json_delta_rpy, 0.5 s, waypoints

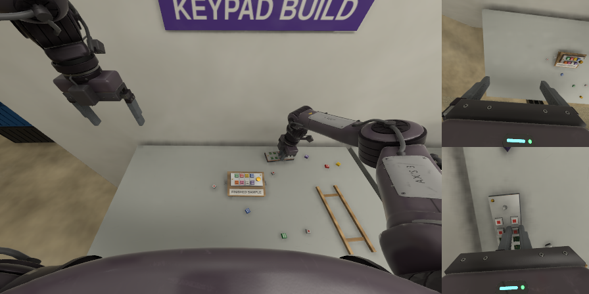R 594 -331 32, 0 0 -100, -100 -10 0, 15. L 432 276 431, 0 0 -100, 0 -100 0, 110. Base. Head 0 51. Camera 132 1 694, 62 0 -78, 0 -100 0

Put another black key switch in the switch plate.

{"right": {"position": {"x": 0.1, "y": 0.1, "z": 0.0}, "rotation": {"roll": 0.3, "pitch": 0.4, "yaw": 0.4}, "grip": 0.27}, "left": {"position": {"x": -0.7, "y": -0.1, "z": 0.8}, "rotation": {"roll": 0.0, "pitch": -0.1, "yaw": 0.0}}, "base": {"forward": -0.5, "left": -0.3, "turn_left": 0.0}, "head": {"pan": 0.4, "tilt": 0.0}}
